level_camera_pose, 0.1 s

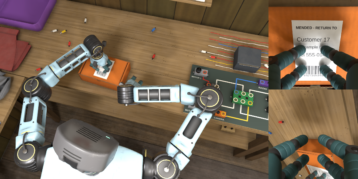R -43 1030 471, 10 84 53, -55 49 -68, 14, tips 19 -15 131, 19 15 131, -19 15 131, -19 -15 131. L -210 1090 612, 2 100 4, 94 0 -34, 22, tips 18 19 131, 19 -19 131, -19 -19 131, -19 19 131. Base. Camera 1181, -4 91 40, 100 4 0
R489757368510584553445549432014t500500500i500500500m500500500r500500500 L447773403502600504594500466022t500500500i500500500m500500500r500500500 B500500500

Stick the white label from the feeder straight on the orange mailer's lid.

L447774403502600504594500466022t500500501r500501500
